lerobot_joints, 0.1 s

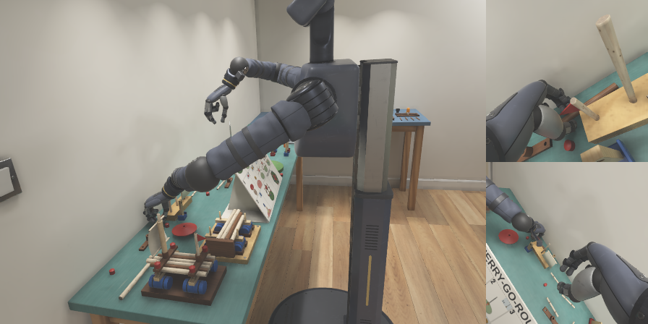R joints 97 58 -81 131 76 -74 49, 450 -149 353, 0 0 -100, 90 43 0, 18, tips 14 30 125, 24 63 125, 7 63 125, -10 40 66, -21 39 60. L joints 60 19 -91 70 20 -55 81, 654 76 19, 12 1 -99, -99 -5 -12, 19, tips 15 -30 125, 24 -64 126, 7 -64 125, -10 -40 66, -22 -40 59. Torso joints 726. Base. Camera 31 1064 620, 25 -91 -33, -97 -24 -7
{"right_j1.pos": 97.4, "right_j2.pos": 58.4, "right_j3.pos": -80.8, "right_j4.pos": 130.6, "right_j5.pos": 75.6, "right_j6.pos": -74.3, "right_j7.pos": 49.5, "right_grip.pos": 19, "right_thumb_x.pos": 14.4, "right_thumb_y.pos": 30.1, "right_thumb_z.pos": 124.7, "right_index_x.pos": 24.0, "right_index_y.pos": 62.8, "right_index_z.pos": 125.2, "right_middle_x.pos": 6.5, "right_middle_y.pos": 63.1, "right_middle_z.pos": 125.1, "right_ring_x.pos": -10.0, "right_ring_y.pos": 40.0, "right_ring_z.pos": 65.9, "right_little_x.pos": -21.0, "right_little_y.pos": 39.1, "right_little_z.pos": 59.6, "left_j1.pos": 60.5, "left_j2.pos": 18.8, "left_j3.pos": -91.3, "left_j4.pos": 70.0, "left_j5.pos": 20.0, "left_j6.pos": -54.8, "left_j7.pos": 80.7, "left_grip.pos": 20, "left_thumb_x.pos": 15.0, "left_thumb_y.pos": -29.7, "left_thumb_z.pos": 124.7, "left_index_x.pos": 23.8, "left_index_y.pos": -63.6, "left_index_z.pos": 125.8, "left_middle_x.pos": 6.7, "left_middle_y.pos": -63.8, "left_middle_z.pos": 125.2, "left_ring_x.pos": -10.2, "left_ring_y.pos": -39.5, "left_ring_z.pos": 65.7, "left_little_x.pos": -21.7, "left_little_y.pos": -39.8, "left_little_z.pos": 58.8, "t1.pos": 726.2, "forward.pos": 0.0, "left.pos": 0.0, "turn_left.pos": 0.0}

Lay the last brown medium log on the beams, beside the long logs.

{"right_j1.pos": 97.4, "right_j2.pos": 58.3, "right_j3.pos": -80.8, "right_j4.pos": 130.6, "right_j5.pos": 75.6, "right_j6.pos": -74.3, "right_j7.pos": 49.5, "right_grip.pos": 19, "right_thumb_x.pos": 14.5, "right_thumb_y.pos": 30.0, "right_thumb_z.pos": 124.7, "right_index_x.pos": 24.1, "right_index_y.pos": 63.2, "right_index_z.pos": 125.2, "right_middle_x.pos": 6.5, "right_middle_y.pos": 63.5, "right_middle_z.pos": 125.1, "right_ring_x.pos": -10.0, "right_ring_y.pos": 40.1, "right_ring_z.pos": 65.5, "right_little_x.pos": -20.7, "right_little_y.pos": 39.2, "right_little_z.pos": 59.6, "left_j1.pos": 60.5, "left_j2.pos": 18.9, "left_j3.pos": -91.3, "left_j4.pos": 70.1, "left_j5.pos": 20.0, "left_j6.pos": -54.7, "left_j7.pos": 80.8, "left_grip.pos": 13, "left_thumb_x.pos": 15.0, "left_thumb_y.pos": -35.7, "left_thumb_z.pos": 124.7, "left_index_x.pos": 23.8, "left_index_y.pos": -57.6, "left_index_z.pos": 125.8, "left_middle_x.pos": 6.7, "left_middle_y.pos": -58.7, "left_middle_z.pos": 125.2, "left_ring_x.pos": -10.1, "left_ring_y.pos": -40.4, "left_ring_z.pos": 66.2, "left_little_x.pos": -20.7, "left_little_y.pos": -38.8, "left_little_z.pos": 59.8, "t1.pos": 726.2, "forward.pos": 0.0, "left.pos": 0.0, "turn_left.pos": 0.0}
